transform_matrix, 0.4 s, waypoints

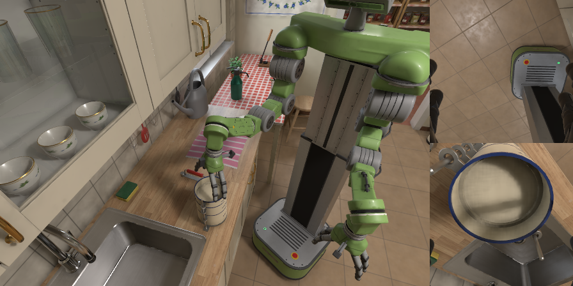R 579 -130 220, 18 -3 -98, 21 98 0, 126, tips 19 -85 140, 18 84 141, -18 83 141, -18 -84 141. L 414 330 136, 0 0 -100, 0 -100 0, 126, tips 18 74 147, 18 -74 147, -18 -74 147, -18 74 147. Base. Camera 910 357 940, -45 -60 -66, -77 64 -5
right matrix: -0.961 0.212 0.176 0.579 0.209 0.977 -0.034 -0.130 -0.179 0.004 -0.984 0.220; gripper: 0.126; thumb: 0.019 -0.085 0.140; index: 0.018 0.084 0.141; middle: -0.018 0.083 0.141; ring: -0.018 -0.084 0.141
left matrix: 1.000 0.000 -0.001 0.414 0.000 -1.000 0.000 0.330 -0.001 0.000 -1.000 0.136; gripper: 0.126; thumb: 0.018 0.074 0.147; index: 0.018 -0.074 0.147; middle: -0.018 -0.074 0.147; ring: -0.018 0.074 0.147
base: 0.000 0.000 0.000

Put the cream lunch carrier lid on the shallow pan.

right matrix: -0.962 0.211 0.172 0.579 0.208 0.977 -0.035 -0.130 -0.175 0.002 -0.984 0.233; index: 0.018 0.085 0.140; middle: -0.018 0.084 0.141; ring: -0.018 -0.085 0.141
left matrix: 1.000 0.000 0.000 0.415 0.000 -1.000 0.000 0.330 0.000 0.000 -1.000 0.136
base: 0.000 0.000 0.001
